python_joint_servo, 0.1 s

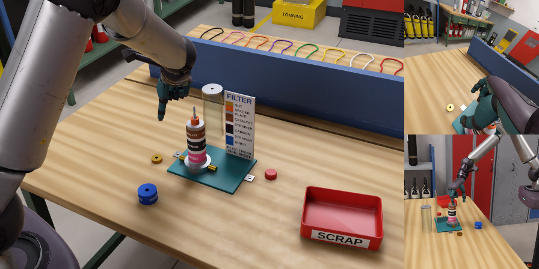R joints 13 37 27 97 32 26 -53, 565 180 191, -15 20 -97, 79 62 0, 39, tips 15 10 125, 15 83 125, 6 44 74, -10 41 65, -22 39 59. Torso joints 711. Base. Camera -23 -532 762, 58 57 -59, 68 -73 -5
arm.servo_j([0.227, 0.639, 0.477, 1.695, 0.553, 0.461, -0.932])
arm.gripper.move(0.039)
arm.move_thumb(0.015, 0.010, 0.125)
arm.move_index(0.015, 0.083, 0.125)
arm.move_middle(0.006, 0.044, 0.074)
arm.move_ring(-0.010, 0.041, 0.065)
arm.move_little(-0.022, 0.039, 0.059)
torso.move(0.711)
base.move(0.000, 0.000, 0.000)

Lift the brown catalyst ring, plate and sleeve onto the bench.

arm.servo_j([0.356, 0.607, 0.466, 1.635, 0.629, 0.608, -0.858])
arm.move_thumb(0.015, 0.009, 0.125)
arm.move_index(0.015, 0.084, 0.125)
arm.move_ring(-0.010, 0.040, 0.066)
arm.move_little(-0.022, 0.040, 0.059)
